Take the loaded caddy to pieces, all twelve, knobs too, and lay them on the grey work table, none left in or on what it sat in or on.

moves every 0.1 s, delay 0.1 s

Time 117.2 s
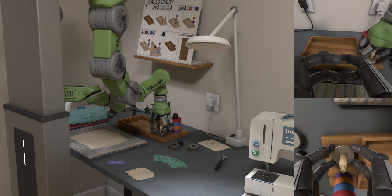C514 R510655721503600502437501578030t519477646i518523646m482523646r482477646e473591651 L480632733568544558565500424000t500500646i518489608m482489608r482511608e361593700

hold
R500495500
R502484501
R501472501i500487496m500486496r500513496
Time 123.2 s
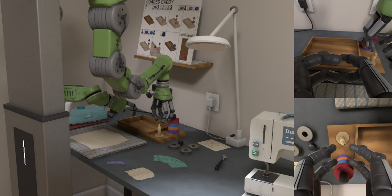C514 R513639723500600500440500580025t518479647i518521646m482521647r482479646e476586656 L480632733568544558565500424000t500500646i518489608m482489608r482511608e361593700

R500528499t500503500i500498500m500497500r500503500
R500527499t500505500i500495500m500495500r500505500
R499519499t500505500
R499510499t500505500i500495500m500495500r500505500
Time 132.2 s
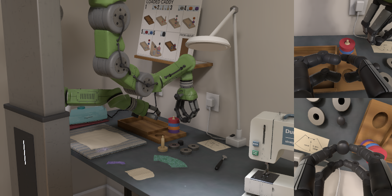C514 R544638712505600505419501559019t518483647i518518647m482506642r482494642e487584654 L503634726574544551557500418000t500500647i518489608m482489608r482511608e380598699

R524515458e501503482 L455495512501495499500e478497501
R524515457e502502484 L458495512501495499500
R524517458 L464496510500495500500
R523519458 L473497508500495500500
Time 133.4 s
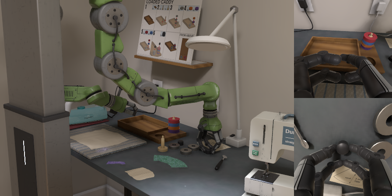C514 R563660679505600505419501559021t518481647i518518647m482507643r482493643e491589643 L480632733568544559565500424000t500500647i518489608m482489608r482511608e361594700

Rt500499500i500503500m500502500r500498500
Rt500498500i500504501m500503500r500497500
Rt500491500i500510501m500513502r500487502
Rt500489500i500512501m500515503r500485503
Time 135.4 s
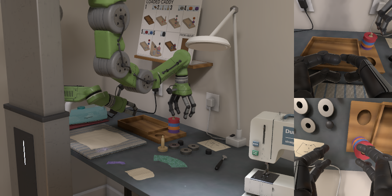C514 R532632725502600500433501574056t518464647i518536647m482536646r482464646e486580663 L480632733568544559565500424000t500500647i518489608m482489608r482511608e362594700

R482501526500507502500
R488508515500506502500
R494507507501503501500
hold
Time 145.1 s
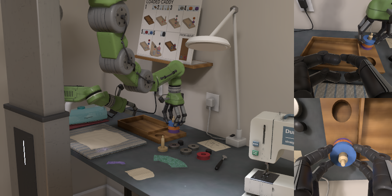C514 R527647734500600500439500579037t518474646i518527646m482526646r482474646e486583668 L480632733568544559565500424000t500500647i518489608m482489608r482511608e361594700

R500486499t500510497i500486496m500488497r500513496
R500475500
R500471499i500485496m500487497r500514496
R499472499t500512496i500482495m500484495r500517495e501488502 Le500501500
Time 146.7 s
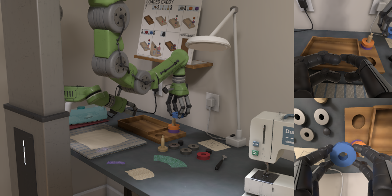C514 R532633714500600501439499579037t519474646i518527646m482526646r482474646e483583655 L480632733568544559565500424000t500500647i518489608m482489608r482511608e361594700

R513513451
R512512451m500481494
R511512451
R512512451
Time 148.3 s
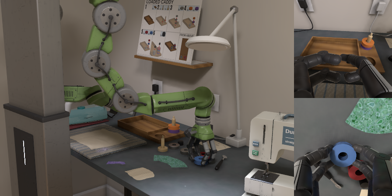C514 R549660647500600501439499579038t519474646i518527646m482526646r482474646e474592632 L481632733568544559565500424000t500500647i518489608m482489608r482511608e361594700

Rt500499500i500501500m500501500r500499500
Rt500498500i500501500m500501500r500498500
Rt500498500i500502500m500502500r500498500
Rt500494500i500506500m500506500r500494500
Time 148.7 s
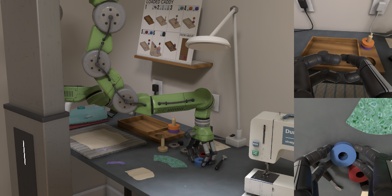C514 R549660647500600501439499579042t519471646i518529646m482528646r482472646e474592632 L480632733568544559565500424000t500500647i518489608m482489608r482511608e361594700

Rt500493500i500507500m500508500r500492500
hold
hold
R499499501
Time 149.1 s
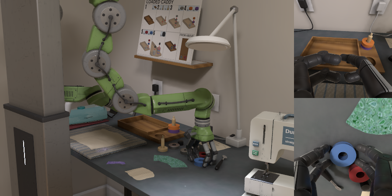C514 R549660647500600501439499579055t519464646i518536646m482535646r482464646e474592632 L481632733568544559565500424000t500500647i518489608m482489608r482511608e361594700

Rm500501501
hold
hold
R499489502
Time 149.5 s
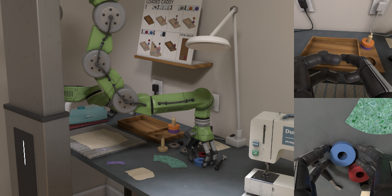C514 R549660647500600501439499579056t519464646i518536646m482536647r482464646e474592632 L480632733568544559565500424000t500500647i518489608m482489608r482511608e361594700

R498479507
R494473519
R491472530
R489476540
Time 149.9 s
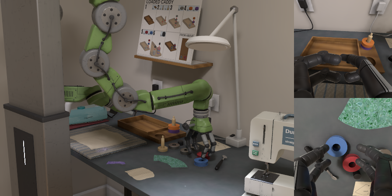C514 R547648657501600500439500580056t519464646i518536646m482536647r482464646e473590633 L480632733568544559565500424000t500500647i518489608m482489608r482511608e361594700

R487481546
R487484549
R487486549
R487487549e509492515 Le500501500
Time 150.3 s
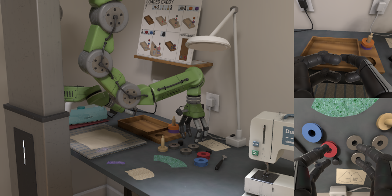C514 R541642679500600500439500580056t519464646i518536646m482536647r482464646e476589637 L480632733568544559565501424000t500500647i518489608m482489608r482511608e361594700

R487487549
R487486549
R487486549
R487487549
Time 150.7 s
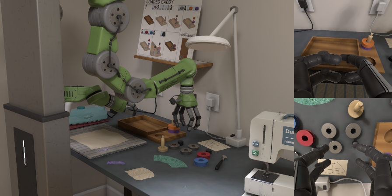C514 R536636701500600500439500580056t519464646i518536646m482536647r482464646e480585646 L481632733568544559565500424000t500500647i518489608m482489608r482511608e361594700

R486487549
R486486548
R487487547
R488490546
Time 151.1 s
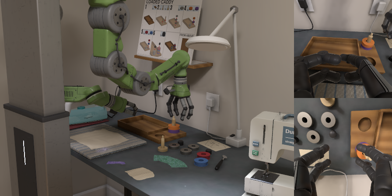C514 R530631722500600500439500580056t519464646i518536646m482536647r482464646e485581659 L480632733568544559565500424000t500500647i518489608m482489608r482511608e361594700

R489495542
R491503530
R494510518
R498508507
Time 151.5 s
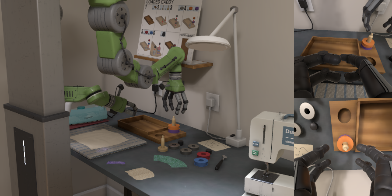C514 R527633734500600500439500579056t519464646i518536646m482536647r482464646e487578669 L480632733568544559565500424000t500500647i518489608m482489608r482511608e361594700

hold
hold
hold
hold
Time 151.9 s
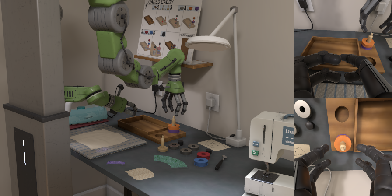C514 R527633734500600501439500579056t519464646i518536646m482536647r482464646e487579669 L480632733568544559565500424000t500500647i518489608m482489608r482511608e361594700

hold
hold
R500500499
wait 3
R500514499
R500528499
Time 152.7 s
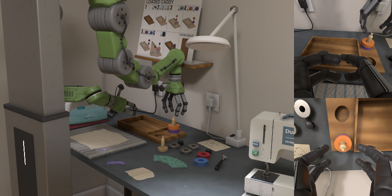C514 R528636734500600500439500579056t519464646i518536646m482536647r482464646e487579669 L480632733568544559565500424000t500500647i518489608m482489608r482511608e361594700

R499533499
R499530500t500502501i500498501m500497500r500502501
R499523499t500508501i500492501m500491500r500508501
R499515499t500512500i500488500m500488500r500512500
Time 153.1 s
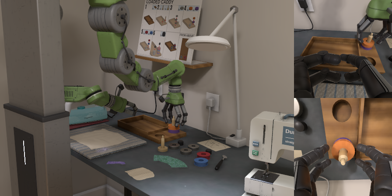C514 R528650734500600500439500580046t519469647i518532647m482531647r482468647e487582669 L480632733568544559565500424000t500500647i518489608m482489608r482511608e361594700

R500507499t500512500i500488500m500488500r500512500
R499502499t500504499i500495499m500495499r500505499
Rt500508497i500487496m500489496r500510496
Rt499514494i500478492m500480492r500519493
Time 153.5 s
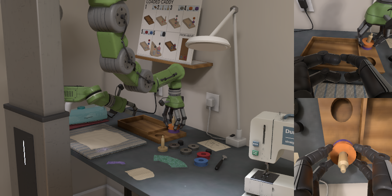C514 R527651734500600500439500579038t519473646i518527647m482526646r482474646e487583669 L480632733568544559565500424000t500500647i518489608m482489608r482511608e361594700

Rt499511496i500484495m500485495r500514495
R500498499m500487496r500514496
R500490499t500511497
R500481499
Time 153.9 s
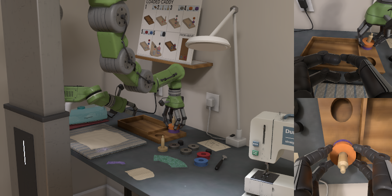C514 R528649734500600501439500580037t519473646i518527646m482525646r482474646e486583668 L480632733568544559565500424000t500500647i518489608m482489608r482511608e361594700

R500473499
R500468500t500512497i500484495m500486496r500515496
R499471500t500514496i500481494m500483495r500517495
R499477500t500515495i500479493m500481494r500519494
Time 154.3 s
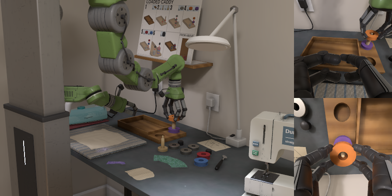C514 R528637734500600501439499580037t519474646i518527646m482525646r482474646e486580668 L480632733568544559565500424000t500500647i518489608m482489608r482511608e361594700

R500487499t499516495i500478492m500480493r500521493
R500495499t499513496i500481494m500483495r500517495
Rt499511497i500485496m500487496r500513496
hold
R500498497t500511497
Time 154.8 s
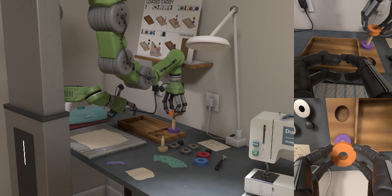C514 R528634734500600501439499579037t519473646i518527646m482525646r482474646e487579669 L480632733568544559565500424000t500500647i518489608m482489608r482511608e361594700

R502493487
R504489475
R506494462t500512497i500483495m500485496r500515496
R508502452t500514496i500481494m500483495r500517495
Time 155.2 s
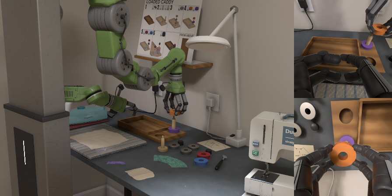C514 R529631727500600501439499579037t519474646i518527646m482526646r482474646e485581661 L480632733568544559565500424000t500500647i518489608m482489608r482511608e361594700

R509508448t499515495i500479493m500481494r500519494
R509511448t499516495i500478492m500480493r500520493
R508512448
R508511448i500478493
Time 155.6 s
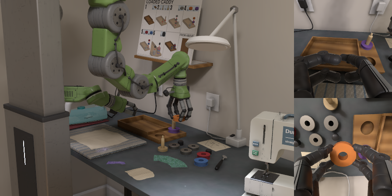C514 R533635702500600502439499579037t519474646i518527646m482525646r482475646e480586647 L480632733568544559565500424000t500500647i518489608m482489608r482511608e361594700

R509511448
R509511449e486501478 Le500501500
R508511449
R508511448
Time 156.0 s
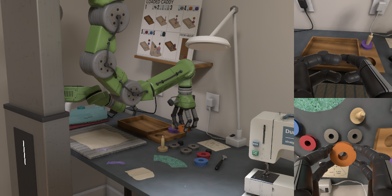C514 R537640680500600501439499579037t519474646i518527646m482525646r482475646e473588637 L481632733568544559565500424000t500500647i518489608m482489608r482511608e361594700

R508511448
R508511448
R508511449
R509511449
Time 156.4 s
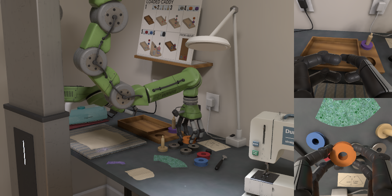C514 R540644660500600502439499579037t519474646i518527646m482525646r482475646e468589631 L480632733568544559565500424000t500500647i518489608m482489608r482511608e361594700

R509513449
R508515451
R507519457
R506522467
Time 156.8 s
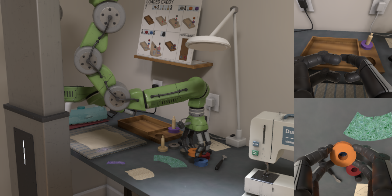C514 R544652637500600502439498579037t519474646i518527646m482525646r482475646e467590630 L480632733568544559565500424000t500500647i518489608m482489608r482511608e361594700

R503523479
R501519490t500512497i500483495m500485496r500515496
R500512496t500504499i500494499m500495499r500505499
R500504499t500499500i500501500m500501500r500499500
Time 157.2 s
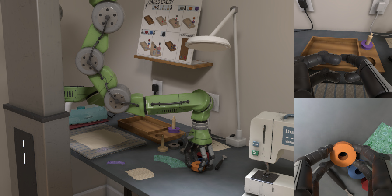C514 R545660631499600501439499579037t519473646i518527646m482525646r482474646e468592629 L481632733568544559565500424000t500500647i518489608m482489608r482511608e361594700

Rt500499500i500501500m500501500r500499500
Rt500498500i500501500m500501500r500499500
Rt500498500i500502500m500502500r500498500
Rt500494500i500506500m500506500r500494500
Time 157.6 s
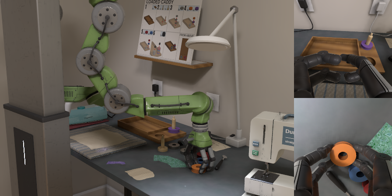C514 R545660630500600501439499579043t519471646i518529646m482528646r482472646e468592629 L480632733568544559565500424000t500500647i518489608m482489608r482511608e361595700

Rt500493500i500508500m500509500r500491500
Ri500506500m500507500r500493500
R499499501i500503500
hold
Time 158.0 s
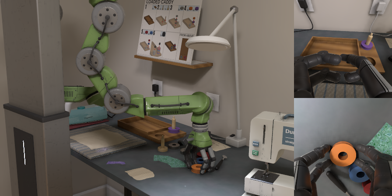C514 R545660631500600501439499579056t519464646i518536646m482536646r482464646e468592629 L480632733568544559565500424000t500500647i518489608m482489608r482511608e361595700

hold
hold
R499491502
R498481506500499500500
